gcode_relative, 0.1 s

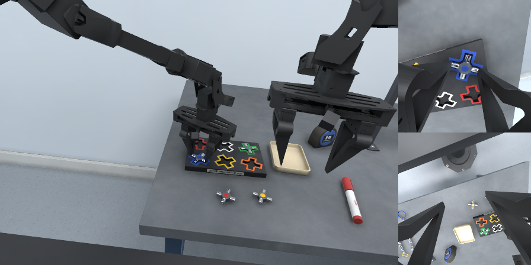R 283 -24 190, -6 4 -100, 5 100 3, 66. L 484 132 27, 2 -1 -100, 48 88 0, 41. Camera -30 131 410, 85 1 -53, 7 -99 9

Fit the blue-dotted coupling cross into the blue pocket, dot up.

T2 G91 G1 X0.2 Y-0.4 Z0.5 A0.0 B0.0 C0.0 S55.9
